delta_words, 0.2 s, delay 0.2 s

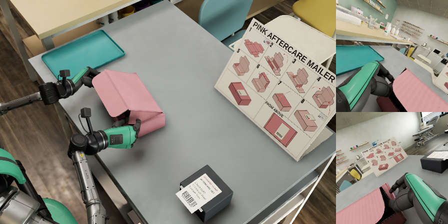R -117 974 751, 23 47 85, 97 -7 -22, 10, tips 17 28 125, 16 61 126, 7 45 64, -10 42 57, -22 41 51. L -226 996 948, 89 46 8, 5 7 -100, 0, tips 17 -38 124, 17 -51 125, 6 -45 63, -10 -43 56, -22 -42 51. Base. Camera 1895, 0 78 63, 100 0 0

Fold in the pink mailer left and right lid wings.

R left 4 up 25 near 29 tipnear 10 ccw 19 tipright 17 open 16t497490499i500511499m500499509r500499508l501498506 L down 4 away 1 tipleft 1t503467484i506531483m500500500r500500500l500500500 B500500500
